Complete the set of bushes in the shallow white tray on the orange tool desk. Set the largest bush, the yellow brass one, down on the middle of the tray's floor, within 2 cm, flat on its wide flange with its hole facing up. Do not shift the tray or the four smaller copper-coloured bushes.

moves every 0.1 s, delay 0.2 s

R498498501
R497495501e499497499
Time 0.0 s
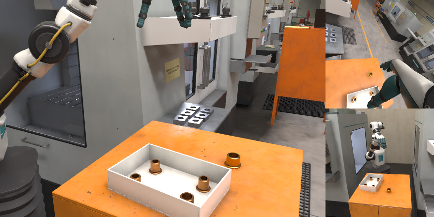C520 R500510443500600500595500532096t515488623i521606624m504606625r487607622l472604602e428522438

R496487501e498489498
R496479500e496479498
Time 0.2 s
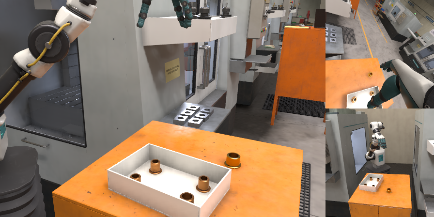C520 R500510443500600500595500532096t515488623i521606624m504606625r487607622l472604602e428522438

R497475501e493472497
R499479501e494474497
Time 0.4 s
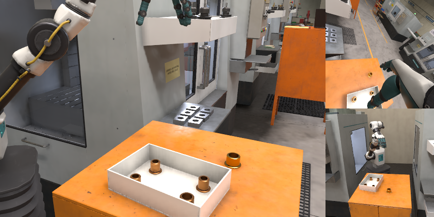C520 R500508443500600500595500532096t515488623i521606624m504606625r487607622l472604602e427520438

R501487502e496484497
R501496501e499494498
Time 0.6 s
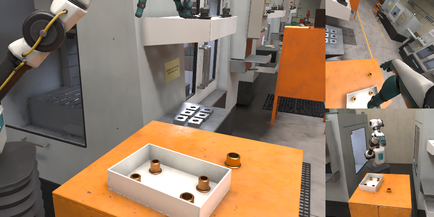C520 R499503443500600500595500532096t515488623i521606624m504606625r487607622l472604602e426515437

hold
hold
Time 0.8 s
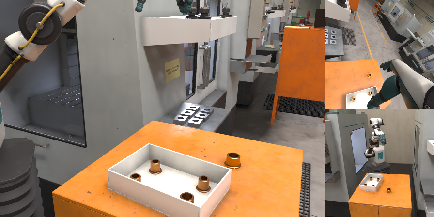C520 R500501443500600500595500532096t515488623i521606624m504606625r487607622l472604602e425510437

R497497501
hold
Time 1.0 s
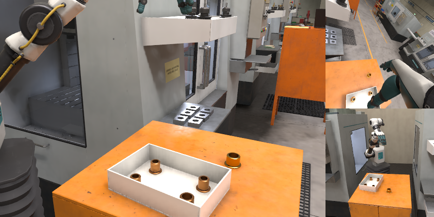C520 R500502443499600500595501532096t515488623i521606624m504606625r487607622l472604602e425511437

R499500501t500508501i500493501m500492500r500492500l500494503
R507511501500500501500t500512501i500488501m500488500r500488500l500491505
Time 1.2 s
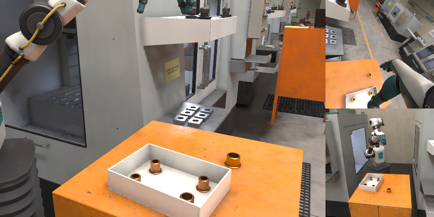C520 R500501443500600500595500532096t515488623i521606624m504606625r487607622l472604602e424510437

R518525501500501502500t500513501i500486501m500488500r500488500
R528537501500501503500t500512500i500489500m500488500r500488500l501494503
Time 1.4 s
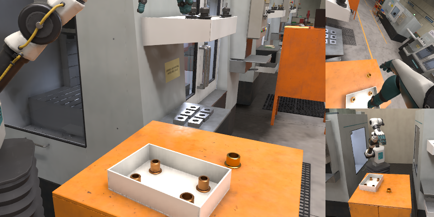C520 R500502443500600500595500532094t515492624i521601625m504602625r488602622l472601604e424510437

R534545501t500503500i500499500m500499500r500494500l501495502
R535549500501501502500t501516500i500493500m500495500r500494500l501493502
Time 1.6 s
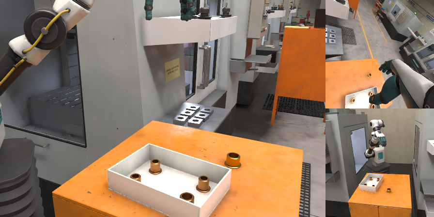C520 R504507443498600500595502532077t515501624i521592626m504594625r488594622l472596607e427513437

R533550500t500504500i500496500m500495500l500496501
R530550499501502501500t500517499i500492500r500497500l500497501
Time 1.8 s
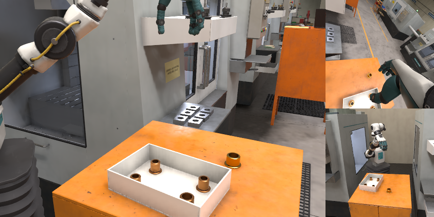C520 R513519443496600500595503531070t515506625i521590626m504591625r488589622l473591608e435523438

R529551500t499496500i500499500
R528552500501502500500i500501500
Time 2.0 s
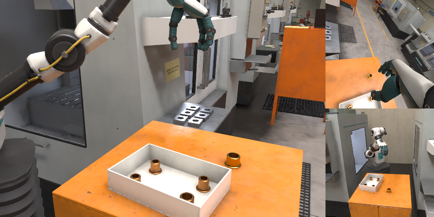C520 R518526442496600501595504530060t515512625i521585626m504587625r488587622l473589609e437527437

R528553500t500492500
R527554499501502498500
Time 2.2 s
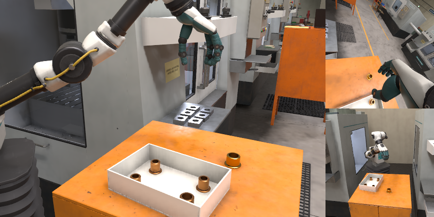C520 R524536442495600502595504530056t515514625i521584626m504586625r488586622l473589609e441534438

R525555499501502498500
R523555499501502497500
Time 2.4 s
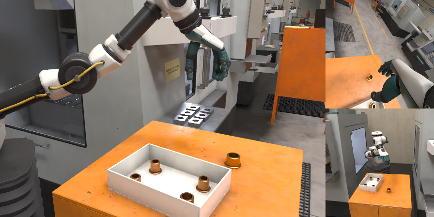C520 R529547442495600502596504528062t515509625i521585626m504585625r488586622l473588609e444541437

R522555499501502497500
R521556499502502496500
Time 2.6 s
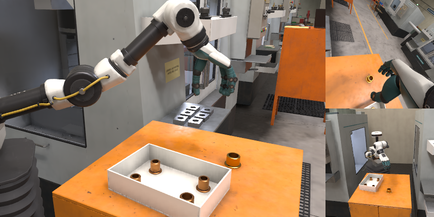C520 R535557442497600503596502527062t515508624i521585626m504585625r488586622l473588609e447550437

R519554499502502496500
R516549499502502495500
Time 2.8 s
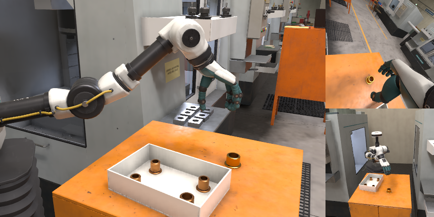C520 R540571441499600504597500526062t515508624i521585626m504585625r488586622l473588609e449562436

R513541499
R508531499501501497500
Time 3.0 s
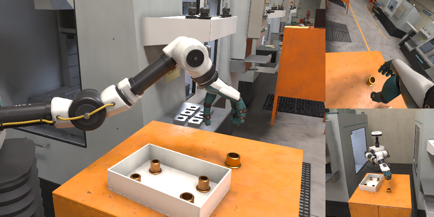C520 R543579441501600505597498525062t515508624i521585626m504585625r488586622l473588609e449566435

R504521500501501497500
R501511500
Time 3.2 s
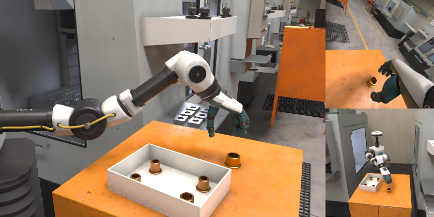C520 R546586441504600506597495524062t515508624i521585626m504585625r488586622l473588609e449573435

R500505501
hold
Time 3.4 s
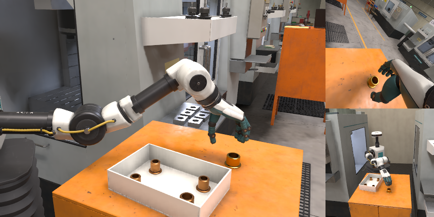C520 R547591441506600507597493523062t515508624i521585626m504585625r488586622l473588609e449578434

R498499501
hold
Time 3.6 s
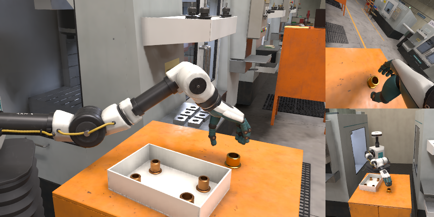C520 R548591441506600507597492523062t515508624i521585626m504585625r488586622l473588609e449578434

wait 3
R497497501
R496496501
hold
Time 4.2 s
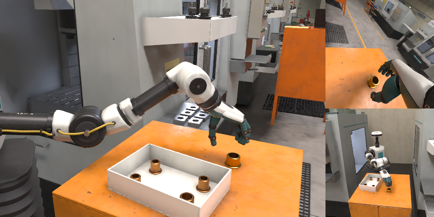C520 R548591441506600507597493523062t515508624i521585626m504585625r488586622l473588609e449578434

hold
hold
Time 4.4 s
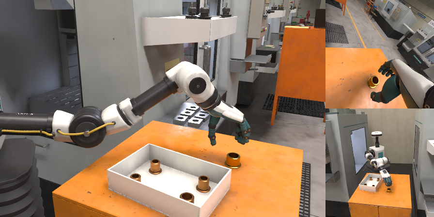C520 R547591441506600507597493523062t515508624i521585626m504585625r488586622l473588609e449578434

R506509501t500501500i500501500r500497500l500497500
R513519501t500506500i500498500m500498500r500494500l500494500
R512528501t500505500i500496500m500495500r500496500l500497500
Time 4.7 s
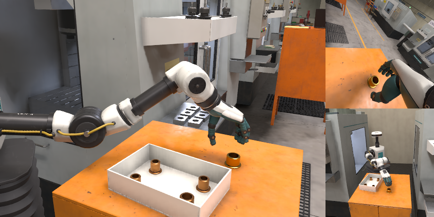C520 R547591441506600507597493523062t515508624i521585626m504585625r488586622l473588609e449578434

R505526501t500505500i500491500m500495500r500495500l500497500
R499522501t500504500i500496500m500495500r500496500l500497500
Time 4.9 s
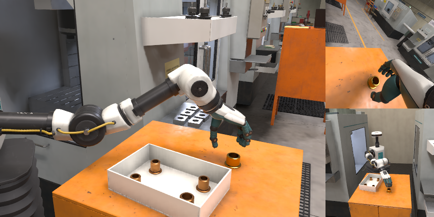C520 R549595441506600507597493523061t515510624i521585626m504585625r488583622l473585610e449576434

R498514501t500504500i500495500m500495500r500496500
R498506501t500504500i500498500m500498500r500495500l500495500
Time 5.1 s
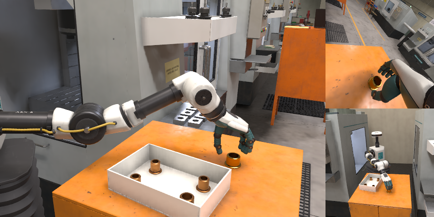C520 R551600441506600507597493523053t515513624i521581626m504581625r488581622l473583610e449577434

Rt501511498i500495499m500497499
Rt501519496i500490498m500494498r500496500l500495500
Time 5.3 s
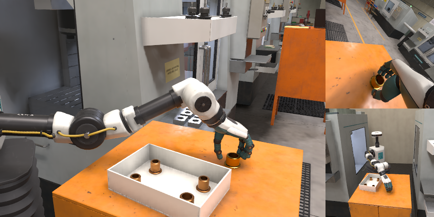C520 R551604441506600507597493523047t515516624i521578626m504578625r488577622l473580610e449580434

Rt501515497i500492499m500495499
Rt500510498i500493499m500496500
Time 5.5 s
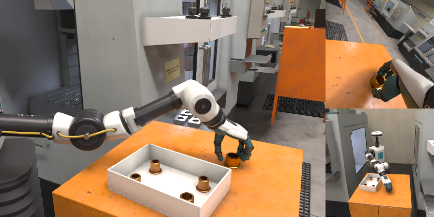C520 R551604441506600507597493523043t515519624i521576626m504578625r488575622l473578610e449580434

Rt501511498i500493499
Rt501515497i499489498m500492499r500497500l500497500
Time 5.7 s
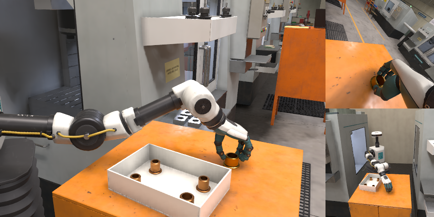C520 R551604441506600507597493523032t516527623i521573625m504575625r488573622l473575610e449580434

Rt501515496r500495500l500495500
Rt501516496i499488498m500491498r500495500
Rr500496500l500496500
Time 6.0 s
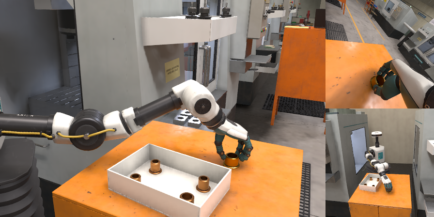C520 R551604441506600507597493523032t516527623i521572625m504575625r488571622l473573610e449580434

hold
R497494500t501517495
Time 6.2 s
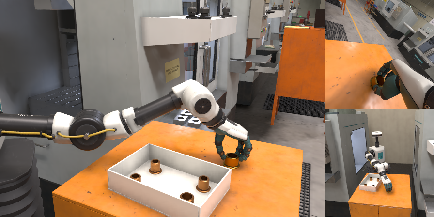C520 R551604441506600507597493523031t516527623i521572625m504574625r488567622l473570610e449580434

R496485500
R493474494500497500500
R488466485500493500500
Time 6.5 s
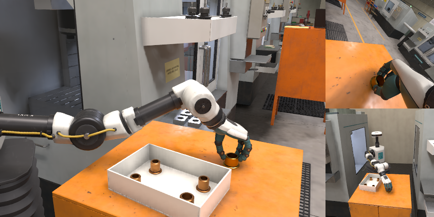C520 R551604441506600507597493523031t516527623i521572625m504574625r488566622l473568610e449580434

R481464473500488500500
R475465465500485500500
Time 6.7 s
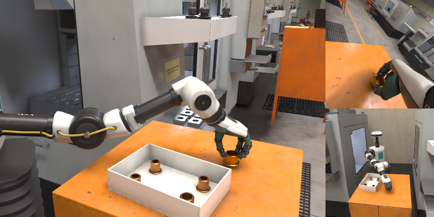C520 R551600441506600507597493524031t516527624i521572625m504574625r488566622l473568610e449579434

R469468460500483500500
R466472459500483500500
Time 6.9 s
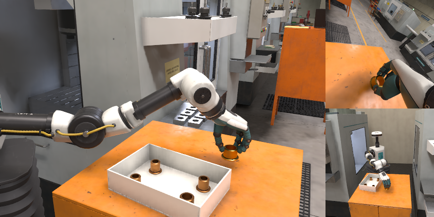C520 R547593434505600507594493533031t516527624i521572625m504574625r488566622l473568610e450577427

R463477459500484500500
R461480458500485500500
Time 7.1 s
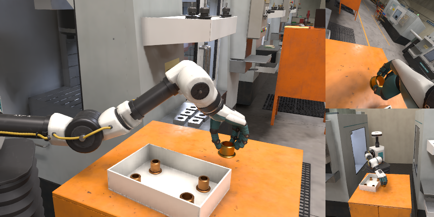C520 R543588429505600508591493541031t516527624i521572625m504574625r488566622l473568610e450578424

R459485458500487500500
R458489459500488501500
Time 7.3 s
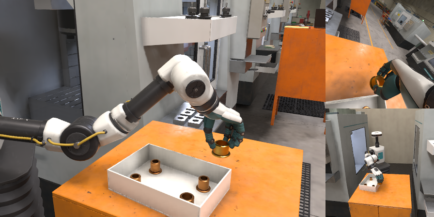C520 R537584421504600508586492550031t516527624i521572625m504574625r488566622l473568610e449580417

R457494462500490501500
R456498466501492501500
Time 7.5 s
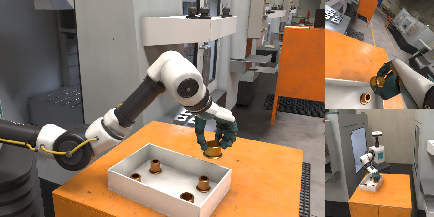C520 R530581413504600508582492557031t516527624i521572625m504574625r488566622l473568610e448582408

R458505478
R461513493
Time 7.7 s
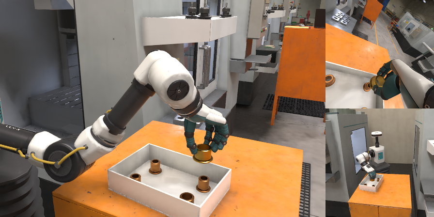C520 R522580405503600508577493563031t516527624i521572625m504574625r488566622l473568610e445585399

R467520511500501501500
R475524523500503501500
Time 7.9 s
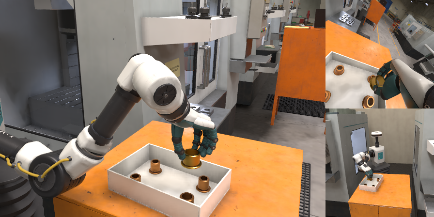C520 R514581400503600508575492565031t516527624i521572625m504574625r488566622l473568610e440589389

R483522526
R489518522501503501500
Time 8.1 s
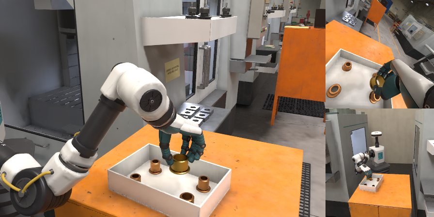C520 R507586402503600508576493565031t516527624i521572625m504574625r488566622l473568610e431596380

R492511515
R495505508500501500500
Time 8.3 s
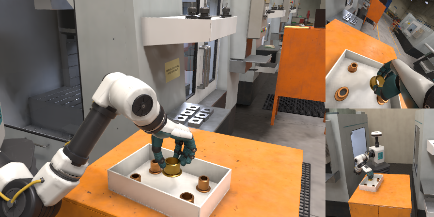C520 R504589406502600508577493564031t516527624i521572625m504574625r488566622l473568610e430598379

R497501504
hold
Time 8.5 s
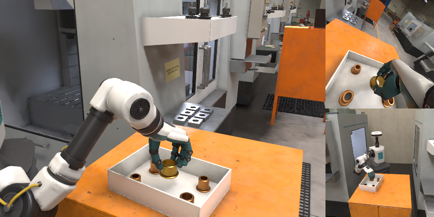C520 R503592409502600508578493562031t516527624i521572625m504574625r488566622l473568610e428601378

hold
hold
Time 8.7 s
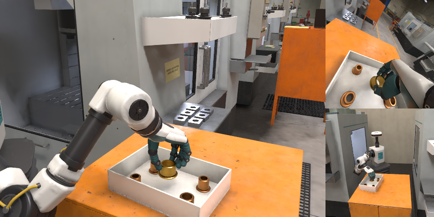C520 R503593409502600508578493562031t516527624i521572625m504574625r488566622l473568610e428601378

hold
hold
Rt500517495
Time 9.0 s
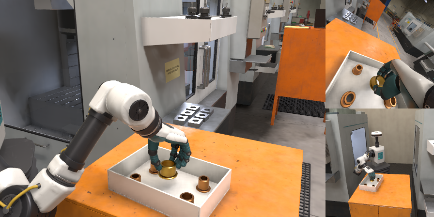C520 R503593410502600508578493562031t516527624i521572625m504574625r488566622l473568610e428601378

hold
hold
R500508500
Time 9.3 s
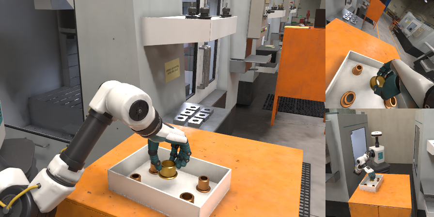C520 R503593410502600508578493562031t515527624i521571625m504574625r488566622l473568610e428601378

R500518499
R500523499
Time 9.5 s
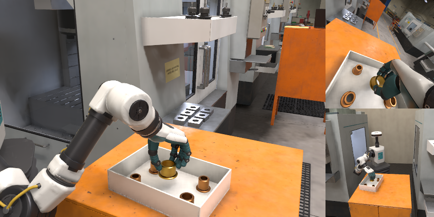C520 R503593410502600508578493562031t515527624i521571625m504574625r488566622l473568610e428601378

R499519499
R499512500
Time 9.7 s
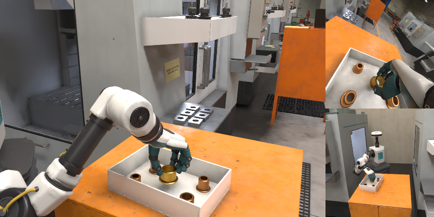C520 R503598409502600508578493563031t515527624i521571625m504574625r488566622l473568610e426603377

R499507501
R499502502
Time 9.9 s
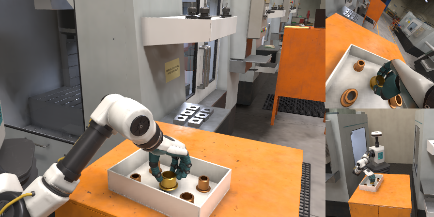C520 R503602409502600508578493563031t515527624i521571625m504574625r488566622l473568610e424604375

hold
hold
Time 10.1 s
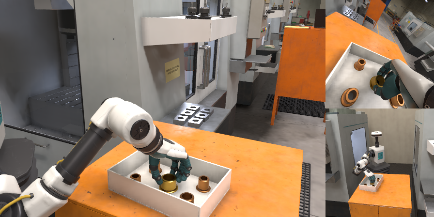C520 R503603409502600508578493562031t515527624i521571625m504574625r488566622l473568610e423605374

R499500501t500509498i500495499m501496499
Rt501500500i500500501m500499500
Rt500498500i500502500m500502500r500502500l500502500
Rt500496500i500504500m500504500r500505500l500505500
Rt500492500i500506499m500506500r500512500l500512500
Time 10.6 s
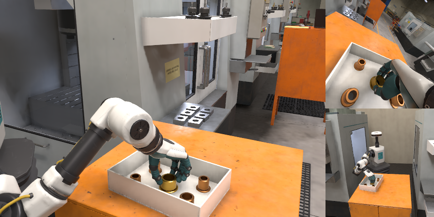C520 R503603409502600508578493562033t515526624i521572626m504574625r488566622l473568610e423605374

Rt500491501i500504500
Rt500494501m501500500
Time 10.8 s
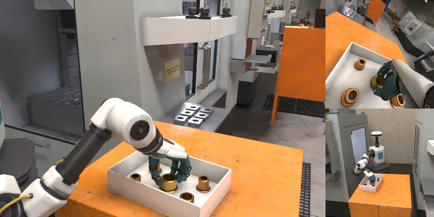C520 R503603409502600508578493562036t515524624i521574626m504576625r488568622l473570610e423605374

Rm500498500
R498494501t500497500i500503500m500501500r500503500l500503499
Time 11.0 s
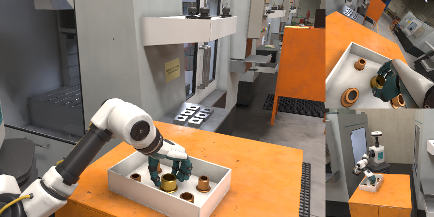C520 R503603409502600508578493563045t515518624i521578625m504580625r488577622l472579610e423605374

R498488501
R499476501
